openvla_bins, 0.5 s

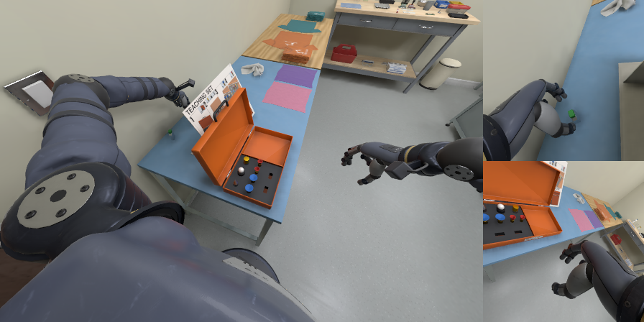R 335 31 477, -1 58 82, -22 -79 56, 52, tips 15 13 124, 24 81 125, 6 80 126, -10 40 66, -22 39 59. L -284 -275 860, 18 53 83, 27 78 -56, 56, tips 15 -12 125, 24 -82 126, 7 -82 125, -10 -40 66, -21 -39 59. Base. Head 32 54. Camera 637, 0 -58 -81

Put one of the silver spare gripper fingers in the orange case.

128 128 128 128 128 128 139 128 128 128 128 128 128 128 128 128 128 128 128 128 128 128 128 150 159 129 127 128 138 128 128 128 128 129 128 128 128 128 128 128 128 128 128 128 128 128 128 128 128
